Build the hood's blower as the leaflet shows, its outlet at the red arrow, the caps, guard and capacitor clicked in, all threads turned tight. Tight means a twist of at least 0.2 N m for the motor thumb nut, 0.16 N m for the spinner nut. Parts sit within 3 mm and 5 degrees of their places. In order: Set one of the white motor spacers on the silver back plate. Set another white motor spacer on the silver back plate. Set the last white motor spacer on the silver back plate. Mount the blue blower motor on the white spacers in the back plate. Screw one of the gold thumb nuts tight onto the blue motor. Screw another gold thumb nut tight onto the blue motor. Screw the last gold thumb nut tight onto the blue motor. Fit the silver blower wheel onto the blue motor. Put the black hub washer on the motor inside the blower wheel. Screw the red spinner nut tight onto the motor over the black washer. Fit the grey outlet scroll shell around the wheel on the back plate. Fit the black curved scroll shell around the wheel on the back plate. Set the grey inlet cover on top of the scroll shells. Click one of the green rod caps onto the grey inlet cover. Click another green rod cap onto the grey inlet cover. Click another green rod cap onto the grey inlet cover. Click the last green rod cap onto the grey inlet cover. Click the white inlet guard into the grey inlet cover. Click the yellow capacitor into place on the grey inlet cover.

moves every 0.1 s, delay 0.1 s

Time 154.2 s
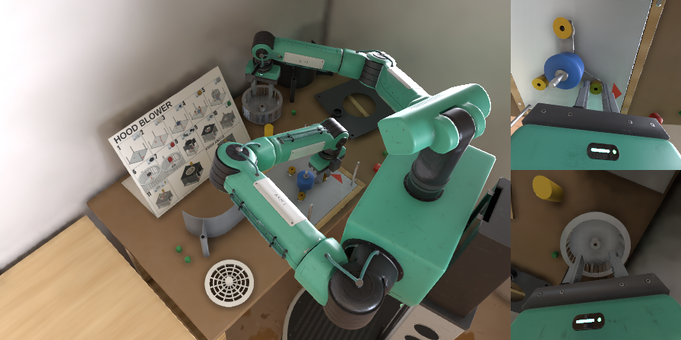C555 R508799548500600500405500531049e598754529 L555811466499600500589501545024e487724411

L501499498500552500500
L501499498501551500500
L501499499500551500500e500501501
L501499498500552500500
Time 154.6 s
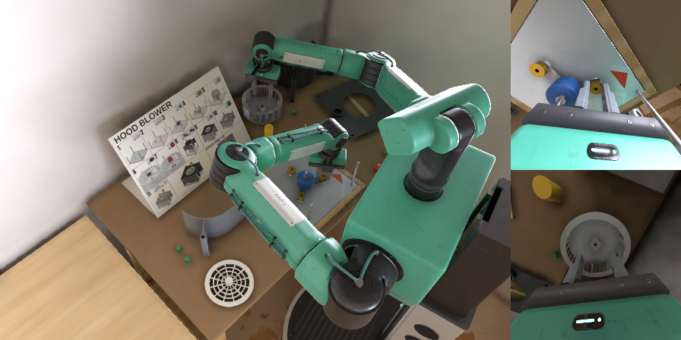C555 R508799548500600500405500531049e598755529 L555811466499600500595501469024e487723412

L500499498500552500500e499500500
L500499498500551500500
L500499498500551500500e501499500
L500499499500552500500
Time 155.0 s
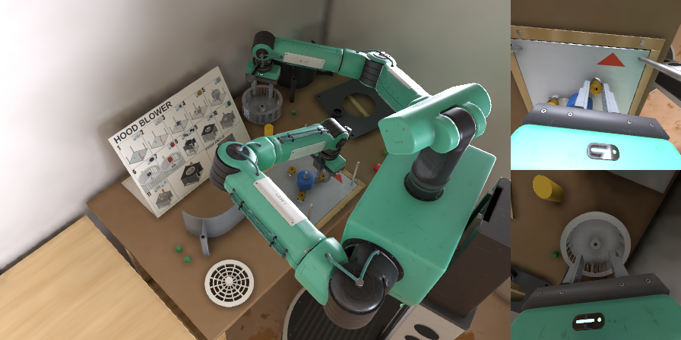C555 R508799548500600500405500531049e598754529 L555811466499600500546501411024e487723412

L500499499500552500500
L500499499500551500500e500500499
L500499499500551500500
L500499499500552500500e500500500
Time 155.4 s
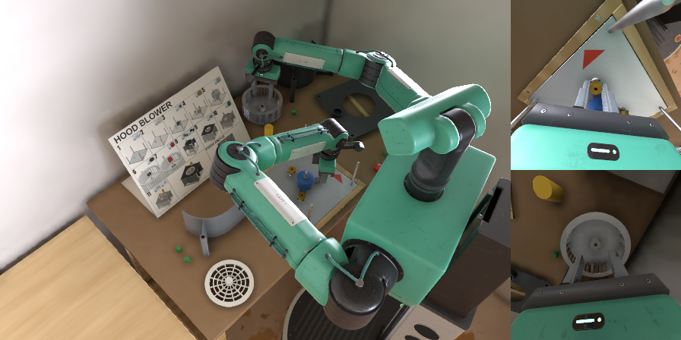C555 R508799548500600500405500531049e598755529 L555811466499600500470500405024e487723412

L500499499500552500500
L500499499500551500500e500501500
L500499499500551500500
L500499499500551500500e500500500
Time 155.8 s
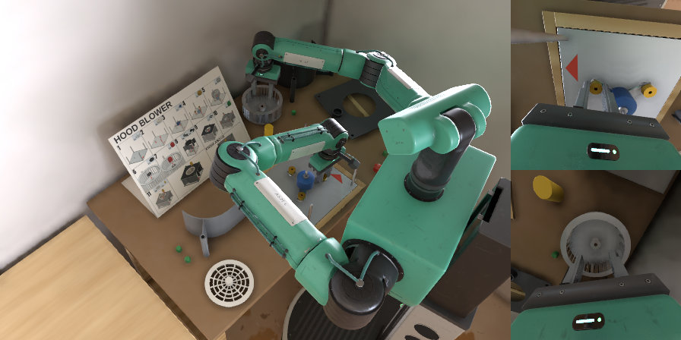C555 R508799548500600500405500531049e598755529 L555811466499600500412499453024e487723412

L500499499500552500500
L501499499500551500500e499499499
L501499499500552500500
L501499499500552500500e499500499
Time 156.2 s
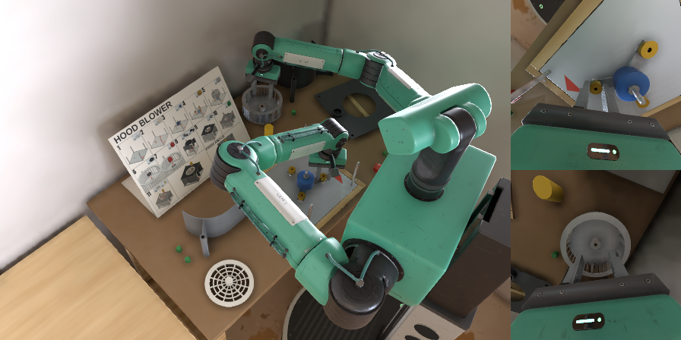C555 R508799548500600500405500531049e598754529 L555811466499600500402499520024e487722412

L501499499500539499500
L501499499500519499500
hold
hold
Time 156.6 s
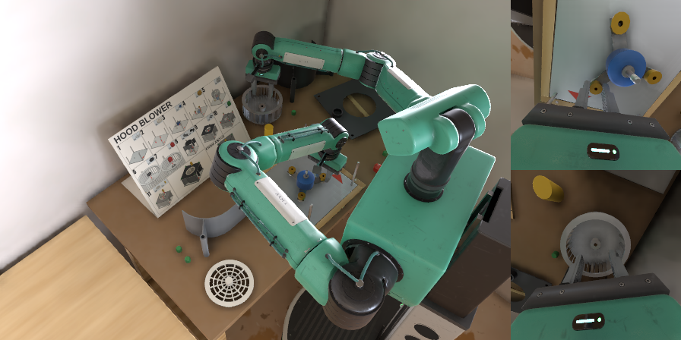C555 R508799548500600500405500531049e598755529 L555811466499600500421499562024e487723412

L501499499500500500510
hold
L500499498500496499500
L500499498501477499500e498501499
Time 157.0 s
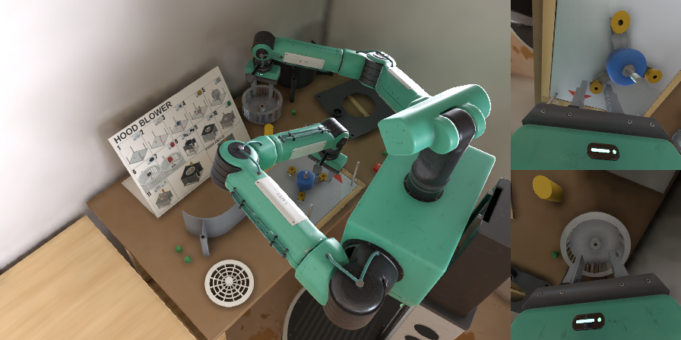C555 R508799548500600500405500531049e598755529 L555811466499600500421499561034e488722412

L500499498500457500500
Re498499500 L500499499500448500500e501500501
L500500499500446500500
L500499499500446500500
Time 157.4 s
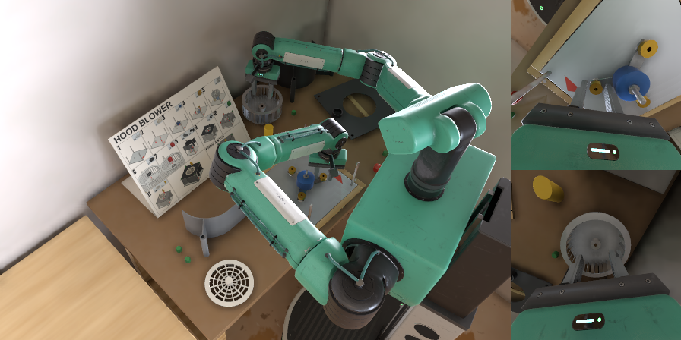C555 R508799548500600500405500531049e598754529 L555811466499600500400499502034e487722412

L500499499500446500500e501501501
L500499499500447501500
L501499499500446501500
L501499498500446500500e500502501
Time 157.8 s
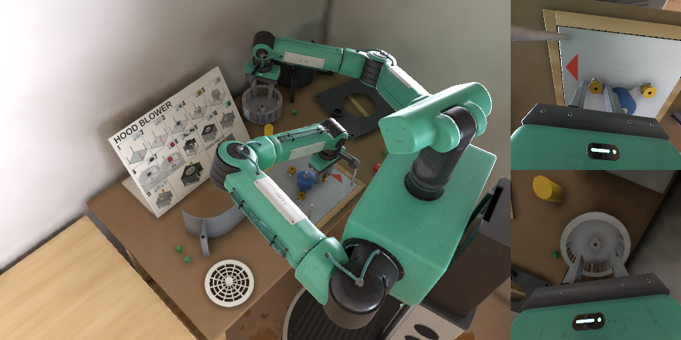C555 R508799548500600500405500531049e598754529 L555811466499600500430499428034e487722412

L500499498500447500500
L500499499500447500500e500501501
L500499499500446500500
L500499499500446500500e499502500
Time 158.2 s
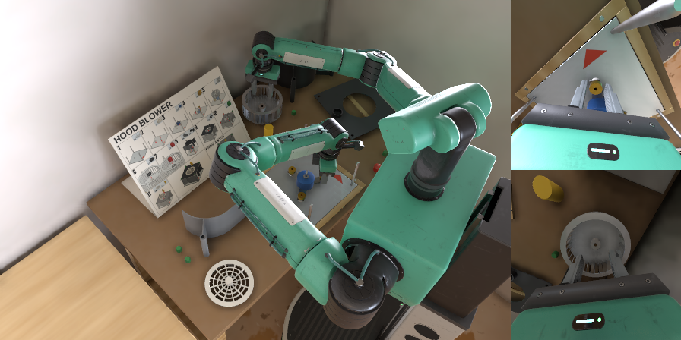C555 R508799548500600500405500531049e598754529 L555811466499600500515500401034e487723412

L500500498500446500500
L500500498500446500500e501501501
L501499499500446500500
L501499499500447500500e501502501
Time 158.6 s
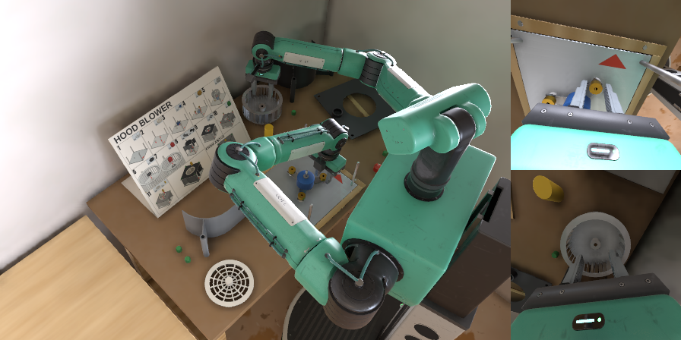C555 R508799548500600500405500531049e598754529 L555811465499600500576501435034e487723411

L500499499500446500500
L500499499500446500500e499501500
L500499498500447500500
L500499498500446500500e500501501
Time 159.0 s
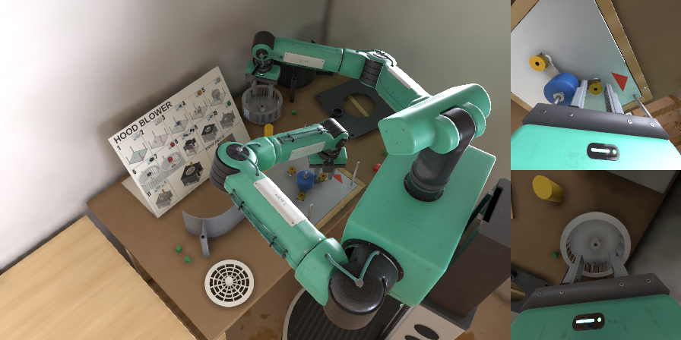C555 R508799548500600500405500531049e598754529 L555811466499600500599501511034e487723412

L500499499500446500500
L500499499500446500500
L501500499500446500500e500503500
L501500499500446500500
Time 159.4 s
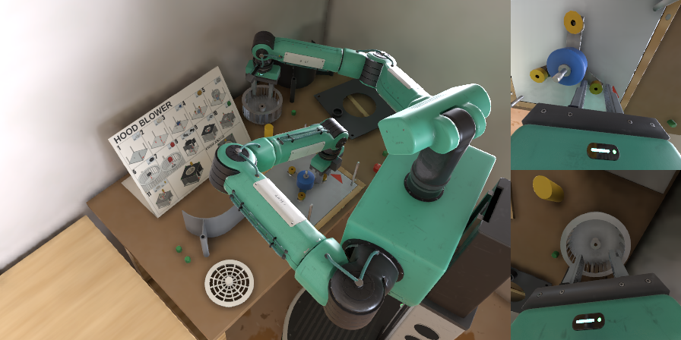C555 R508799548500600500405500531049e598754529 L555811466499600500560501580034e487724411

L500499499500446500500e500502500
L500499498500447500500
L500499498500450500466e500501500
L501499499501469500500
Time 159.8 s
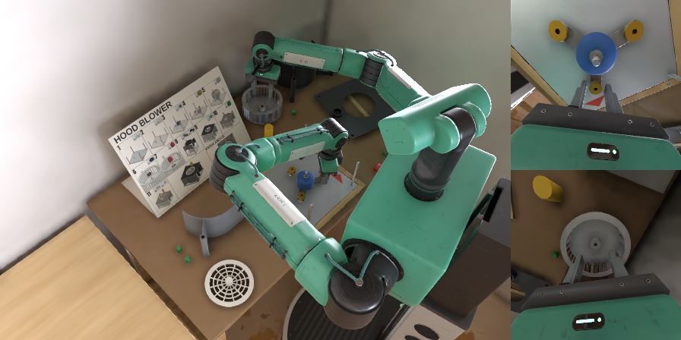C555 R508799548500600500405500531049e598754529 L555811465499600500483500599034e487725411

L501499499501489500500
hold
L501499499500504500500
L501499499500522500500
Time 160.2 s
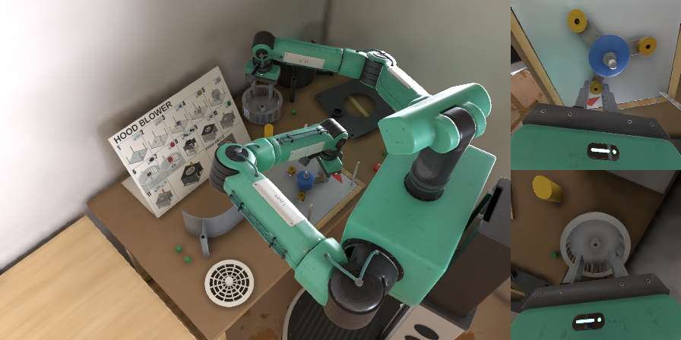C555 R508799548500600500405500531049e598754529 L555811466499600500466500594023e487724411

L501499499501541500500
L501499499501550500500e501499501
L501499499500552500500
L501499499500552500500
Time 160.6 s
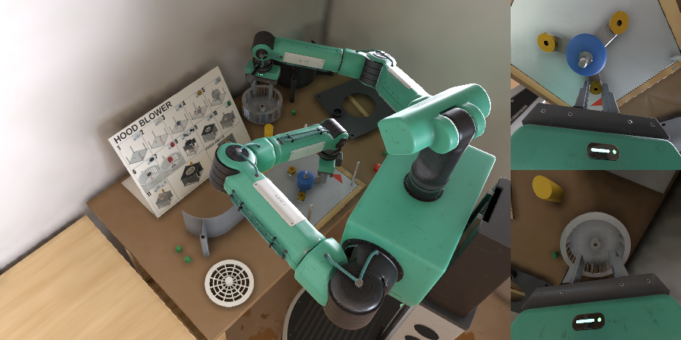C555 R508799548500600500405500531049e598754529 L555811466499600500525500597023e487724411

L501499499500552499500e500498501
L501499499500551499500
L501499499501551500500
L501499499501551500500
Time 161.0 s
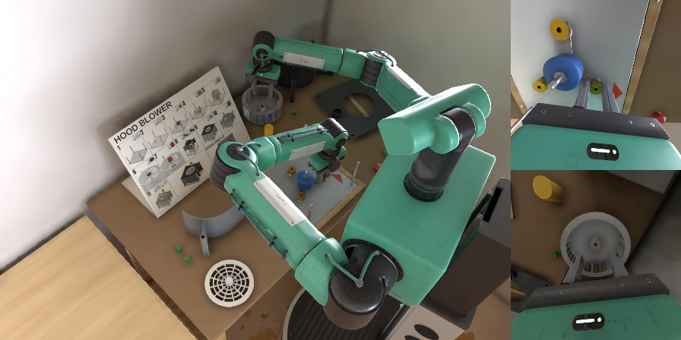C555 R508799548500600500405500531049e598754529 L555811466499600500586501551023e487723412

L501499499500552500500e500500501
L501499498500552500500
L501499498500552499500e500501501
L500499498500551499500
